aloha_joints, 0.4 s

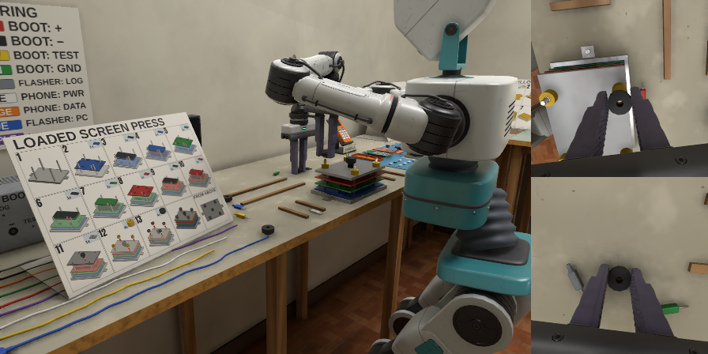R joints 90 18 -88 69 90 -92 -117, 557 -101 13, 0 0 -100, 22 97 0, 28. L joints 107 19 -86 102 -73 96 166, 387 30 122, 0 0 -100, 99 -13 0, 29. Torso joints 283. Base. Camera -136 1072 390, 56 -78 -28, -82 -58 -1
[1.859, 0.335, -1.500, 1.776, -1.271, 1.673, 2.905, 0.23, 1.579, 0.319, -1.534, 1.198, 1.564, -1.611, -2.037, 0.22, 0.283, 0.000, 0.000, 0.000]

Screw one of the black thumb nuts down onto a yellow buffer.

[1.846, 0.345, -1.511, 1.789, -1.286, 1.661, 2.903, 0.18, 1.579, 0.319, -1.534, 1.198, 1.564, -1.611, -2.037, 0.18, 0.283, 0.000, 0.000, 0.000]
